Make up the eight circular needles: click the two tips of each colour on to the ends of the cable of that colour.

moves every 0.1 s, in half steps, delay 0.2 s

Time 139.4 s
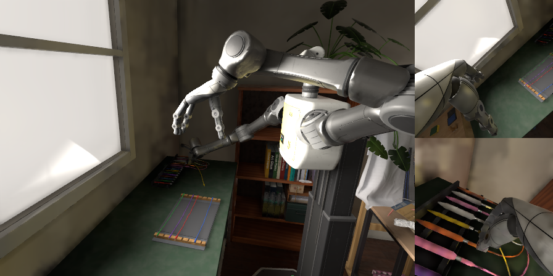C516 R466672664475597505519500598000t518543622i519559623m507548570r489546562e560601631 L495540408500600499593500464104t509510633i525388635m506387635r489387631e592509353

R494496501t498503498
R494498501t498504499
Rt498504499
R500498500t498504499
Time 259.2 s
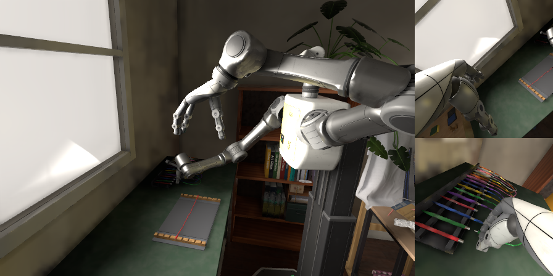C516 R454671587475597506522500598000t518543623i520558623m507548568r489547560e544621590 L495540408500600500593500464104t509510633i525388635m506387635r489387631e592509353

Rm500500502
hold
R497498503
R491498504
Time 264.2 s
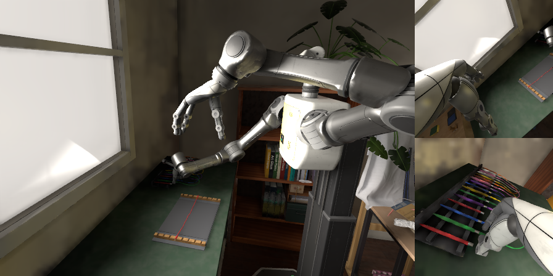C516 R449671588475597506522500598004t517536622i518565624m507547576r489544569e540619588 L495540408500600500593500464104t509510633i525388635m506387635r489387631e592509353

R504476499m500500502r500500501
R510474491m500501502
R519472467500490500500e505502505
R526470436500478500500e513508505
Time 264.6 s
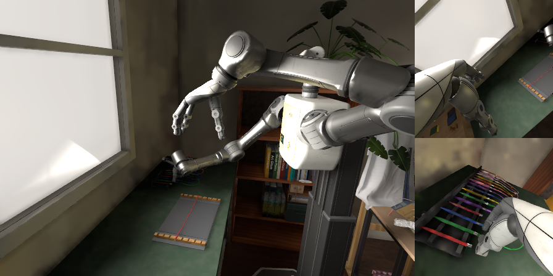C516 R449667587475597506522500598004t517536622i518565624m507546579r489543571e540618588 L495540408500600500593500464104t509510633i525388635m506387635r489387631e592509353

R530472409500464502500m500500501e516514500
R530478390500454502500e518514496
R528484383500448502500e513512493
R528490381499446502500e508508492
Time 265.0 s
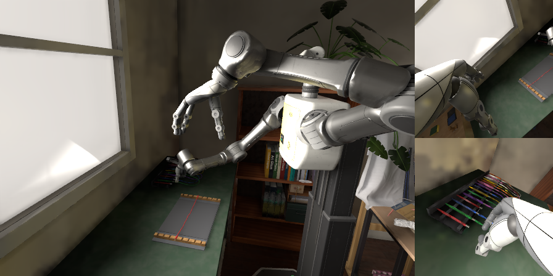C516 R455661571473596501502500600004t517536622i518565624m507547580r489543571e543620590 L495540408500600500593500464104t509510633i525388635m506387635r489387631e592509353

R525494379497446503500e504506489
R524496380496446501500e497502486
R522498380498446500500e492500483
R519498379499446502500e487498480
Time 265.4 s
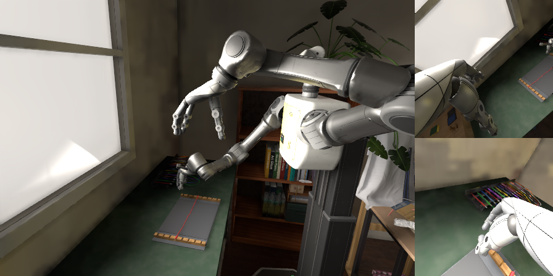C516 R460659544473596490463499593004t517536622i518565624m507547580r489543571e545623588 L495540408500600500593500464104t509510633i525388635m506387635r489387631e592509353

R519500377497444503500e484496477
R519502379496444501500e480494476
R519504379496446501500e477490472
R517504377496446501500e474488467
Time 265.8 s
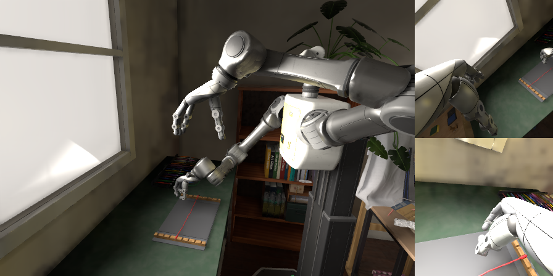C516 R464659517479595479429499570004t517536622i518565624m507547580r489543571e543622584 L495540408500600500593500464104t509510633i525388635m506387635r489387631e592509353

R517508379496446501500e473488465
R517512379494446501500e473486461
R516512392496458501500e477488454
R516512410496476501500e487496445
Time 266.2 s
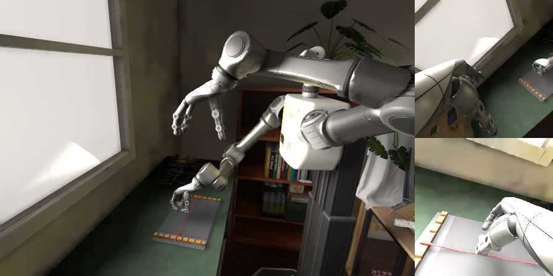C516 R469661490488595471407499537004t517536622i518565624m507547580r489543571e537620576 L495540408500600500593500464104t509510633i525388635m506387635r489387631e592509353

R513510433496490499500
R509508459
R506504480
R503500493
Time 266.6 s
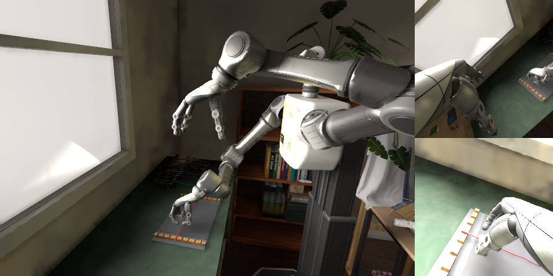C516 R472664472493595468402500522004t517536622i518565624m507547580r489543571e535619566 L495540408500600500593500464104t509510633i525388635m506387635r489387631e592509353

hold
hold
R488512484502500501500
R478526466504500501500
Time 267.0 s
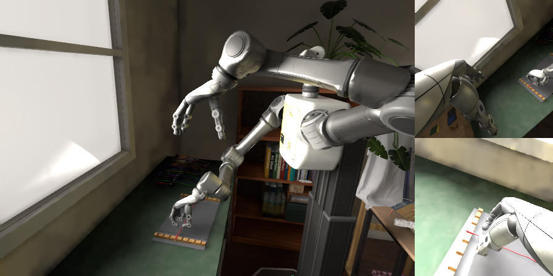C516 R472664470493594468402501522004t517536622i518565624m507547580r489543571e535619563 L495540408500600500593500464104t509510633i525388635m506387635r489387631e592509353

R484528467
R494524481502500500500
R501518494
R502512501e496496493
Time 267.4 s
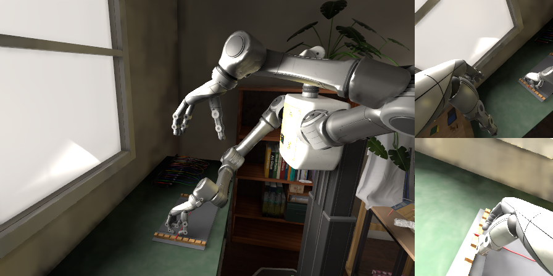C516 R468670464493595470402500522004t517536622i518565624m507547580r489543571e534619556 L495540408500600500593500464104t509510633i525388635m506387635r489387631e592509353

R503506503
hold
Ri500501501
Rt500501501i500499501
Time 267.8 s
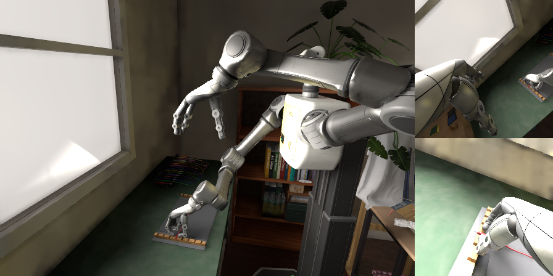C516 R468672464493595470402500521003t517536622i519565623m507547580r489543571e534618554 L495540408500600500593500464104t509510633i525388635m506387635r489387631e592509353

Rt500504501i500496501
hold
Rt501505500i501496500
Rt501505500i501496500
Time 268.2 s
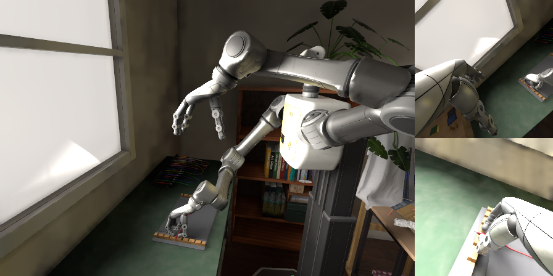C516 R468672464493595470402500522000t518538622i519562623m507547580r489543571e534618554 L495540408500600500593500464104t509510633i525388635m506387635r489387631e592509353

Ri501496500
Rt500499501i500496501
Rt500501500i500499500
Rt500505498i500496497m500500498r500500498
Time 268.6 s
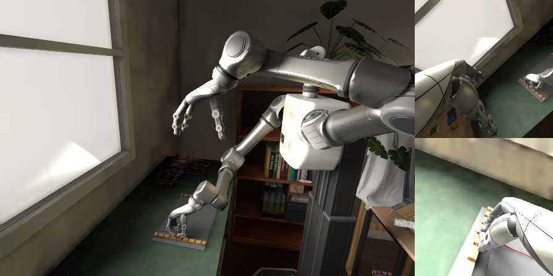C516 R468672464493595470402500522000t518542622i520558624m507547580r489543571e534618554 L495540408500600500593500464104t509510633i525388635m506387635r489387631e592509353

Rt501510496i501493495m500500496r500500497
R500502502t501510496r500500497
R500494502t501510497m500500497r500500497
R499486502t501510497m500500497r500500497
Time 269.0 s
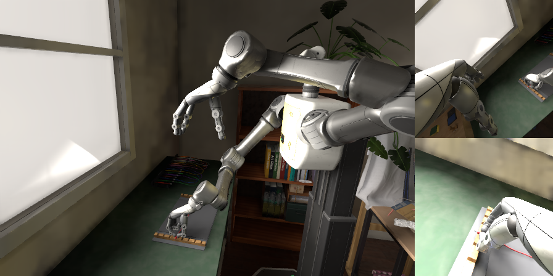C516 R468672464493595470402500522000t518541622i519558623m507547577r489543569e534618554 L495540408500600500593500464104t509510633i525388635m506387635r489387631e592509353

R493488504t500508497i501493497m500500497r500500497
R489496505t501505498i501496498
R493506504t500502499i500499499m500500501r500500501
R500510502t500499500i500501500m500500502r500500502
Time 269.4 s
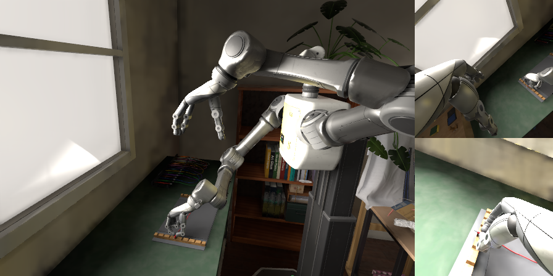C516 R467671464493595470402500522000t518542623i519558623m507547574r489543566e533618554 L495540408500600500593500464104t509510633i525388635m506387635r489387631e592509353

hold
Rt500498500i500502500
R502502501t500501500i500500501m499500505r500500504
Rt500504499i500497499m499500503r500500503
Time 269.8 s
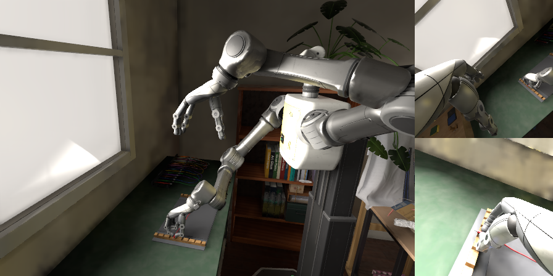C516 R466672464493595470402500522000t518542622i519559623m507547575r489543567e533618554 L495540408500600500593500464104t509510633i525388635m506387635r489387631e592509353

Rt500505499i500496499m499500500r500501500
R502494501t500504499m500500497r500501497
R502484501
R500474502t500505498i501496498m500501497r500500498
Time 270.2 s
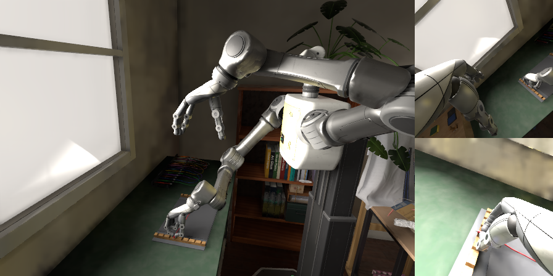C516 R466672464493595470402500522000t518543622i519559623m506547577r489544569e533618554 L495540408500600500593500464104t509510633i525388635m506387635r489387631e592509353

R501470504t500505498r500500498
R503480503
R502492501
Rt501506498i501494498m500500498r500501498
